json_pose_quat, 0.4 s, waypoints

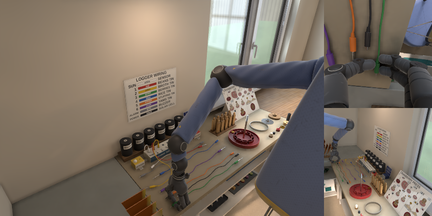R 492 237 3, -2 8 -100, -99 -17 1, 6, tips 0 -17 159, 15 10 160, -15 13 160. Base. Camera -91 650 937, 76 -45 -46, -52 -85 -3
{"arm": {"position": [0.492, 0.237, 0.003], "rotation": [0.025, -0.765, 0.643, 0.033], "gripper": 0.006, "thumb": [0.000, -0.017, 0.159], "index": [0.015, 0.010, 0.160], "middle": [-0.015, 0.013, 0.160]}, "base": [0.000, 0.000, 0.000]}

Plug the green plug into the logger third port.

{"arm": {"position": [0.492, 0.238, 0.002], "rotation": [0.026, -0.766, 0.642, 0.032], "gripper": 0.004, "thumb": [0.000, -0.016, 0.158], "index": [0.015, 0.005, 0.160]}, "base": [0.000, 0.001, 0.000]}
